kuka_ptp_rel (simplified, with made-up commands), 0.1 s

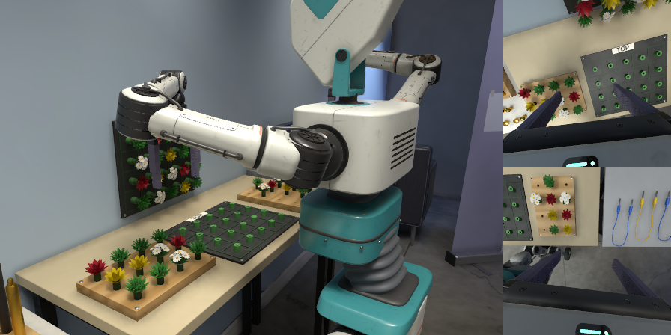R joints 17 123 -9 94 125 -98 3, 316 -513 285, 0 4 -100, -5 -100 -4, 128. L joints 109 38 -93 93 106 -98 56, 475 180 201, 0 0 -100, 0 -100 0, 128. Torso joints 364. Base. Camera -281 837 489, 58 -77 -25, -80 -60 0

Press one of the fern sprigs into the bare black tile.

R: PTP_REL {A1 3.10, A2 -2.65, A3 -2.77, A4 0.55, A5 -0.97, A6 -0.12, A7 1.77}
L: PTP_REL {A1 -0.10, A2 0.08, A3 -0.05, A4 0.14, A5 -0.09, A6 0.13, A7 0.03}
SET_torso({t1 1.2})
